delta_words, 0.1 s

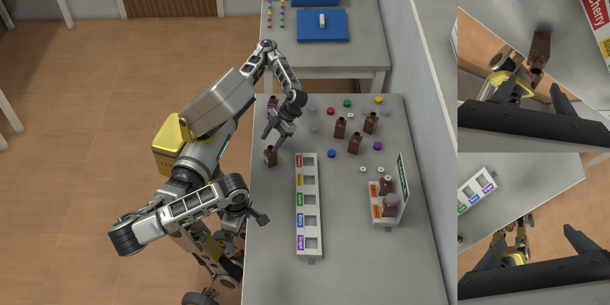R -58 1144 674, 0 100 0, -38 0 -93, 110. L 54 1339 1170, -49 83 -27, 48 0 -88, 66. Base. Camera 1469, -6 76 64, 100 8 0

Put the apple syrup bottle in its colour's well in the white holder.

R right 0 L right 1 down 24 away 1 cw 1
